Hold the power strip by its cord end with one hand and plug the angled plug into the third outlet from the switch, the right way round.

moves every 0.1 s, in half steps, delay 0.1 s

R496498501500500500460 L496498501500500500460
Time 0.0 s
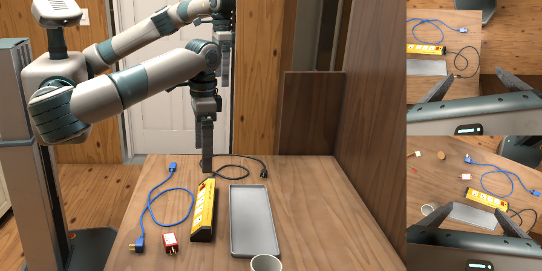C524 R500610461500600500486500599128e427563422 L516587568500600500486500599128e462541632

R494500502500504500460 L493502498497500499460
R490502501499508498460 L488506489495500498460
R482508498497518497461 L477512476487502494460
R473516496496528495500 L464518462480504492460
R466522493496538495500 L453524450475504489500
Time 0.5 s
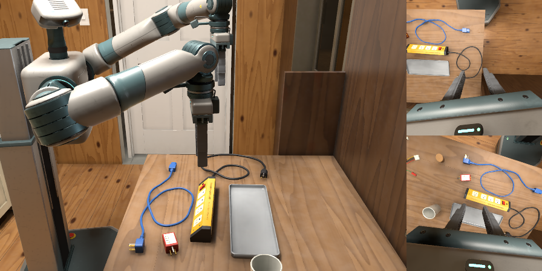C524 R498611461501600499493501600050e426564421 L513589565502600496487505599046e462541634

R462524494496542495500 L449528443473504488500
R459524493496544495500 L448530440471504489500
R459526493496544495500 L444530437471504489500
R459526493496544495500 L445530438469504489500
R459526493494544496500 L445528438468506488500
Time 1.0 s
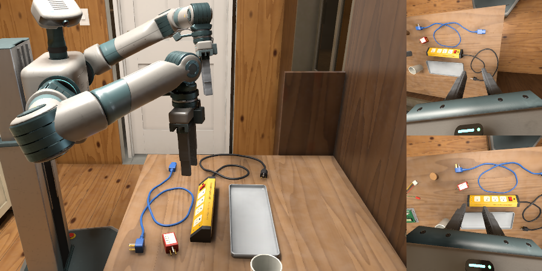C524 R490618459504600495526504596050e419571417 L502596552511596475491526596046e464545646

R459526493494546496500 L445528438468506488500
R459526493494546496500 L448528440470504487500
R459526491496544495500 L445528438471504489500e508526516
R459526491496544495500 L445528438471504489500
R457526491496544495500 L445526438471506489500
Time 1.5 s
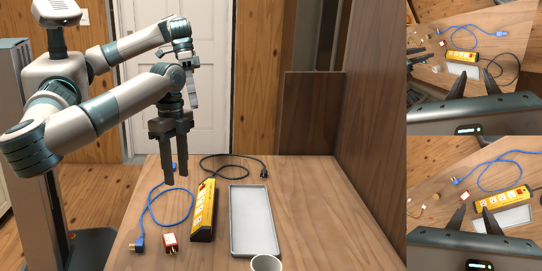C524 R481624457506599489558505581050e413578414 L491603538519587454498547588046e465551653

R458526493496544495500 L446526440470506487500
R459526493496544493500 L446526440470506487500
R459524493494544496500 L444526441470506487500
R457524491494544496500 L444526441471506489500
R457526491494544496500 L444526441471504489500
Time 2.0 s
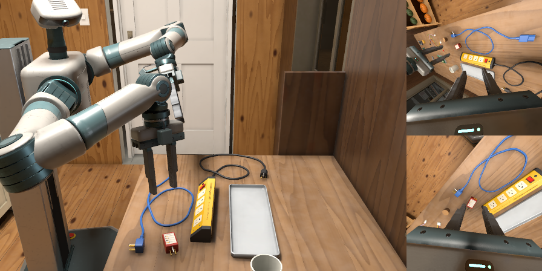C524 R472630455505599484582505556050e407585412 L479609524524572435507565575046e468558653

R457526491496546495500 L444526441471504489500
R459526493496546495500 L441524440470506487500
R458526493496544495500 L445522443470506487500
R458526493494544496500 L448520446470504487500
R459530491494542496500 L455518454475502489500
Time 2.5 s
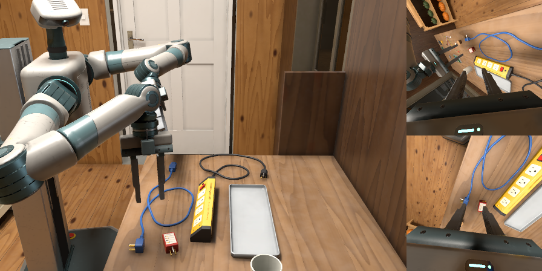C524 R463637453503598479597502525050e402591411 L467615511527554420516579559046e472576647

R464538489496536495500 L465512465482502491500
R472552486497528497500 L478506480490502495500
R482566485499518498500
R490566484
R495554487
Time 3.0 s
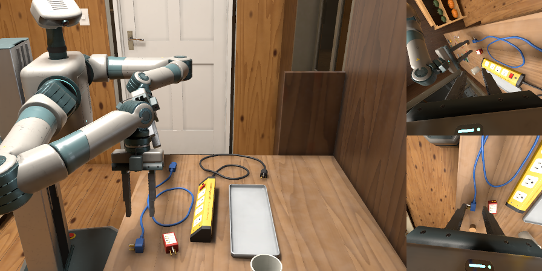C524 R457648450500597476600500501050e396596410 L462617505528544415520584550046e474592641

R497534492
R499514498499500498500
hold
hold
hold
R498498501
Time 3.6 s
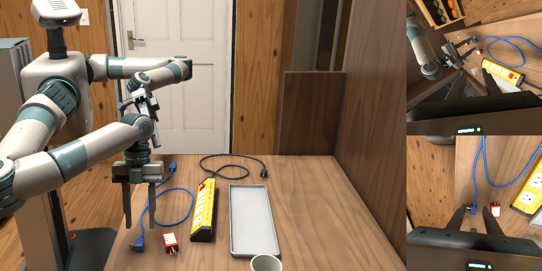C524 R457654448500597476600500501050e393598410 L462618505528544415520584550046e474592641

L496498501
R496496501 L495496504
hold
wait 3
R498506501
R497516499
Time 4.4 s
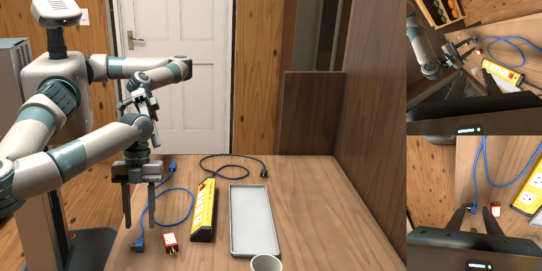C524 R457654448500597476600500501050e393599410 L461617505528544415520584550046e474592641

R498526494
R497534492e491494499
R499538490e491490499
R497538492
R498528494
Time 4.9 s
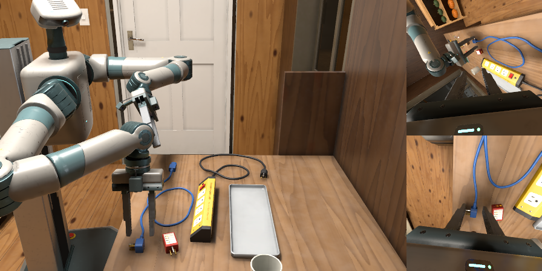C524 R457661447500597476600500501050e391598409 L461617505528544415520584550046e474592641

R499518496
R499508498
hold
hold
hold
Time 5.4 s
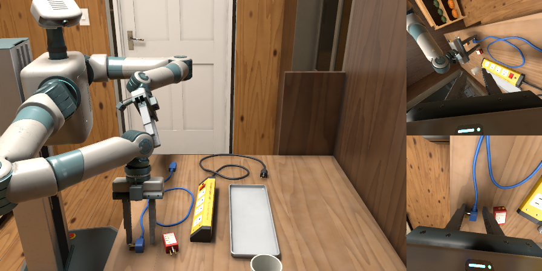C524 R457665446500597476600500501050e390598409 L461617505528544415520584550046e474592641

R496498501500498500460
R496498501500498500460
R498498501500500500467
hold
hold
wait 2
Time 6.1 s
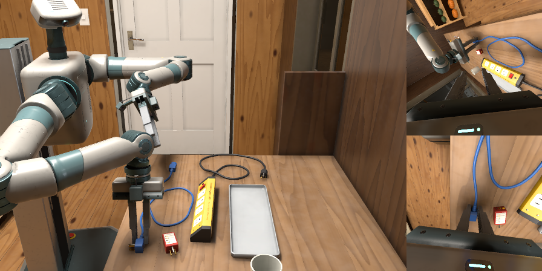C524 R457665445500597476600500501020e390598409 L461617505528544415520584550046e474592641

hold
R498488505500504500500
R498474507503508501500
R502454512505518502500
R503438516510524505500
R505430521512532504500
R507432525513534506500
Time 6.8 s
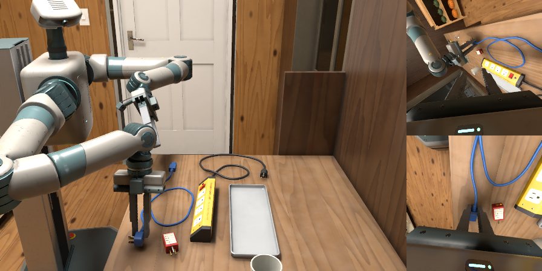C524 R457659447497598479600501492020e392597409 L461617505528544415520584550046e474592641

R508446529513538506500
R511460532513538508500
R512472534515540507500
R512476536515540507500
R512480536515542506500
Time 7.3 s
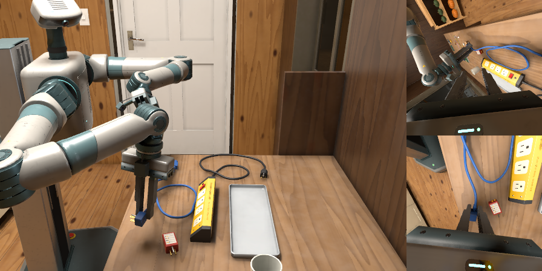C524 R460648453488599492593509465020e399592410 L461617505528544415520584550046e474592641

R514480535515542506500
R515480537516542505500 L497500499
R515480537516542505500 L499502496500500500497
R515480537516542505500 L501506491
R515480537517540507500 L502508487
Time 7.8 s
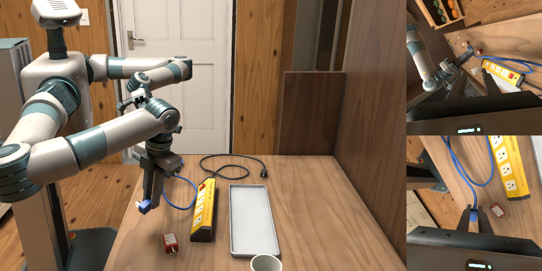C524 R463644461483598509577519439020e404590411 L461618505528544415520584550043e474592641

R517478537515540507500 L505512484
R517478537515542507500 L504512482
R517478537515542506500 L506514481
R517480538515542506500 L506512479
R517480537515542506500 L506514479e500512483
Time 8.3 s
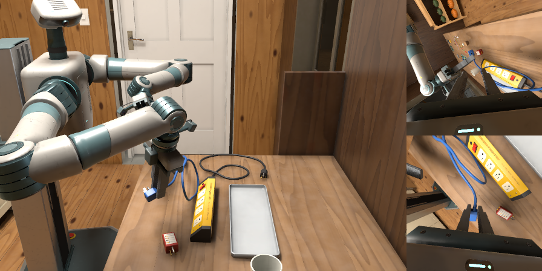C524 R468640469483595526552531421020e405589411 L463620501528544415520584550043e474595638

R519478536516542505500 L506514479e500512483
R519478536516542505500 L506514479e500512483
R519478536516540505500 L504514480e499512479
R519478536515538506500 L504512480e500510481
R519480531515536506500 L504512482e500508481
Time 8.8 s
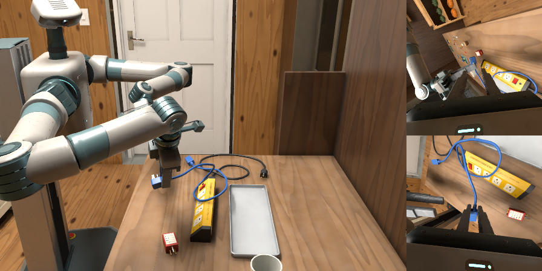C524 R472636477490590542523543413020e404589411 L464624496528544415520584550043e474597633

R513484527510530505500 L504508486e499508485
R508488518508522504500 L503506490e499508492
R504490511 Le498506494
Re500500500
R499498503500502500500
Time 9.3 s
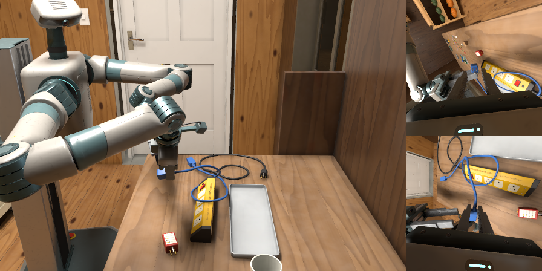C524 R475633482496587550504550414020e403589411 L466626492528544415520584550043e474599630

hold
hold
L499502492499500498500
L502508482
L507514470e497502467
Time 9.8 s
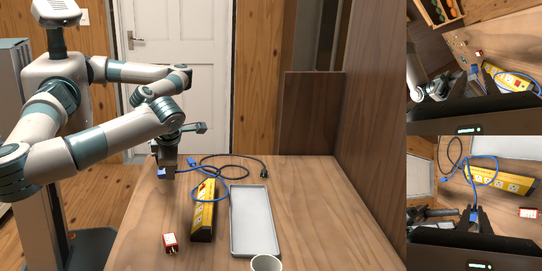C524 R476633482496586550503550414020e403590411 L466626492528544415520584550043e474600630

L509516465501500497500e496506463
L509516463e497508465
L507516466e496510463
L507514472
L506508481
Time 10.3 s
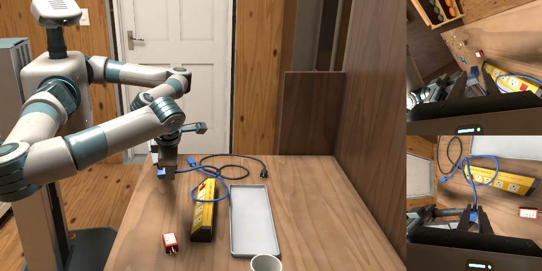C524 R475633482496586550503550414020e403590411 L468631484529544415522584550043e473601623

L503502490
hold
hold
hold
L496498501500498500460
L496498501500498500460
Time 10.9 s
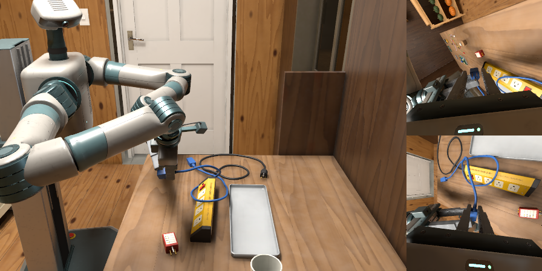C524 R476633482496586550503550414020e404590411 L469632482529544415522584550043e473602621

L496498501500500500471
hold
hold
hold
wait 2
R499498503500500500516
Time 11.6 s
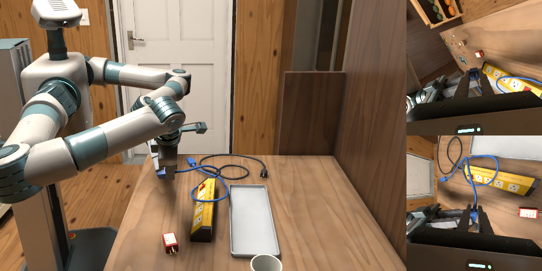C524 R475633482496586550503550414020e404590411 L469632482529544415521583551026e472602621

hold
hold
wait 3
R497494499
R498486494
R498474488
